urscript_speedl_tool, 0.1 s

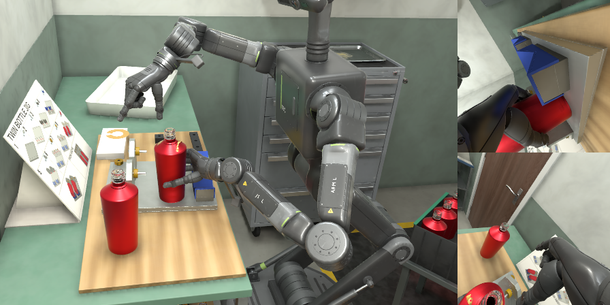R -206 477 1096, -15 98 -14, -73 -20 -65, 72, tips 15 -13 123, 15 106 124, 6 44 74, -10 40 66, -22 39 59. L -138 664 1116, -95 30 -8, 7 -3 -100, 70, tips 17 -4 125, 21 -90 128, 4 -86 126, -13 -88 122, -28 -102 104. Base. Camera 762, 2 46 89, 100 -5 0

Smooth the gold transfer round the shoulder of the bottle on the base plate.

speedl(in_tool([0.102, -0.022, -0.003, -0.07, 0.02, -0.26]), a=5) # right
rq_move(63) # right
set_thumb([0.000, 0.000, 0.000]) # right
set_index([0.000, 0.000, 0.000]) # right
set_middle([0.000, 0.000, 0.000]) # right
set_ring([0.000, 0.000, 0.000]) # right
set_little([0.000, 0.000, 0.000]) # right
speedl(in_tool([0.000, 0.000, 0.000, 0.00, 0.00, 0.00]), a=5) # left
rq_move(109) # left
set_thumb([0.000, 0.000, 0.000]) # left
set_index([0.000, 0.000, 0.000]) # left
set_middle([0.000, 0.000, 0.000]) # left
set_ring([0.000, 0.000, 0.000]) # left
set_little([-0.004, 0.021, 0.011]) # left
set_base([0.000, 0.000, 0.00])
